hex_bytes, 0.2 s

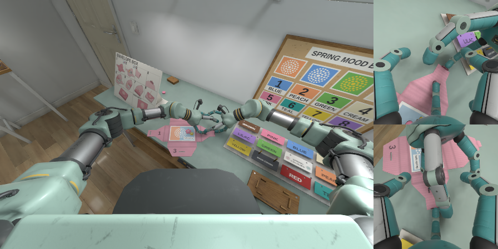R 134 555 423, -71 69 13, 49 36 79, 104, tips 0 -60 147, 52 30 147, -52 30 146. L 127 569 455, 80 59 14, 59 -72 -36, 103, tips 0 60 147, 52 -30 146, -50 -28 147. Base. Head 0 52. Camera 621, 0 79 61, 100 0 0

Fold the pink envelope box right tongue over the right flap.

80080080080080080043B8008008008008008008008008008008008008008008001F88008008008008008007E37E37F5800800800800800
